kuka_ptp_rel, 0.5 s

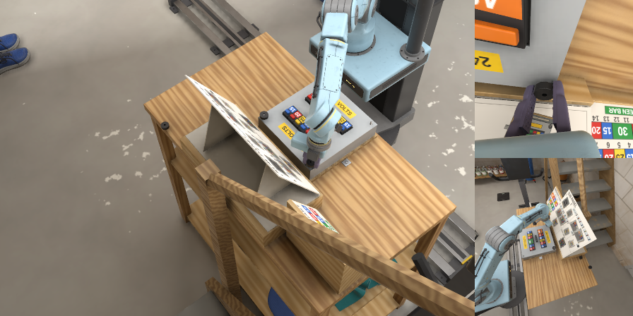R joints -33 47 11 64 -31 73 -2, 588 403 87, 13 6 -99, -43 90 0, 25. Torso joints 453. Base. Camera 1253 1090 1613, -27 -47 -84, -81 59 -6

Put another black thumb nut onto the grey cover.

PTP_REL {A1 -8.62, A2 5.20, A3 -16.78, A4 -10.93, A5 3.60, A6 13.31, A7 49.38}
GRIP(0.3)
